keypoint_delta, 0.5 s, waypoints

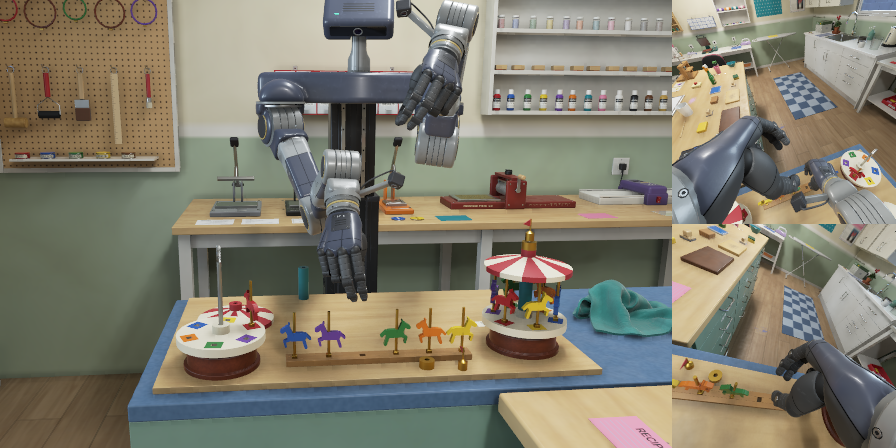R 43 327 987, 19 98 -6, -18 -2 -98, 22, tips 15 28 125, 24 65 125, 6 65 125, -10 40 66, -21 39 60. L 117 36 1025, -50 87 -5, -10 0 99, 47, tips 15 -16 125, 24 -78 125, 7 -78 125, -10 -41 66, -21 -39 60. Base. Camera 470, 0 21 98, 100 -1 0

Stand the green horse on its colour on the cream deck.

R545534501507498514531496504t500499500i500500500m500500500r500500500l500500500 L500500500500500504501500496t500500500i500500500m500500500r500500500l500500500 B500500500
